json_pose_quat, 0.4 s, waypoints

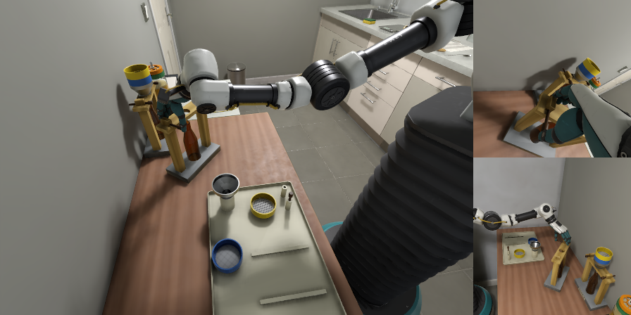R 618 -547 251, 5 -12 -99, 40 -91 13, 72, tips 15 12 127, 21 102 125, 4 96 126, -12 102 122, -28 102 104. Base. Camera 740 25 619, -37 -63 -69, -85 53 -3
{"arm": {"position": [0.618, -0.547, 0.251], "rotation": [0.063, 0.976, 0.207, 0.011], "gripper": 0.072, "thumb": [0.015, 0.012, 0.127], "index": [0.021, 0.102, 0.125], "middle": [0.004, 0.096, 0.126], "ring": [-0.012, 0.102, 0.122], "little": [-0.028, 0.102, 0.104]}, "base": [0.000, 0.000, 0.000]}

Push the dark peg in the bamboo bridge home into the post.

{"arm": {"position": [0.618, -0.546, 0.249], "rotation": [0.062, 0.976, 0.207, 0.011], "gripper": 0.068, "thumb": [0.015, -0.003, 0.123], "index": [0.021, 0.091, 0.125], "middle": [0.004, 0.092, 0.125], "ring": [-0.013, 0.093, 0.122], "little": [-0.028, 0.095, 0.107]}}
